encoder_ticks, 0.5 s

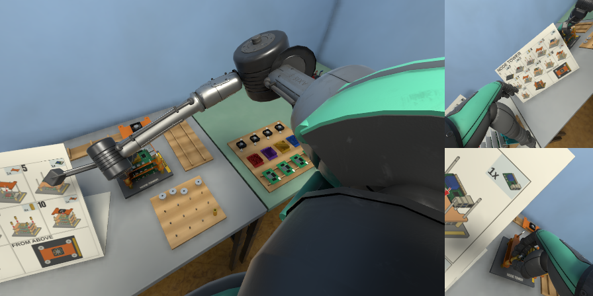R joints 84 37 -110 105 32 -74 105, 509 -123 97, 8 -3 -100, 94 -32 8, 4, tips 15 36 124, 24 55 125, 6 55 125, -10 42 57, -22 41 52. L joints 54 109 -49 122 110 -51 -14, 383 372 313, 0 0 -100, -88 48 0, 96, tips 15 12 123, 21 -106 124, 4 -106 125, -13 -107 122, -28 -104 102. Torso joints 337. Base. Head -46 46. Camera 74 -58 593, 45 -50 -74, -72 -70 3
3000,2469,801,3239,2415,1203,3247,4,15,36,124,24,55,125,6,55,125,-10,42,57,-22,41,52,2663,3287,1486,3440,3302,1470,1887,96,15,12,123,21,-106,124,4,-106,125,-13,-107,122,-28,-104,102,337,0,0,2048,1527,2572

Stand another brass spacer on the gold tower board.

3000,2469,801,3239,2416,1203,3247,14,15,30,124,24,62,125,6,62,125,-11,42,58,-21,40,53,2663,3286,1486,3440,3302,1470,1887,96,15,12,123,21,-106,124,4,-106,125,-13,-107,122,-28,-104,102,337,0,0,2048,1527,2572
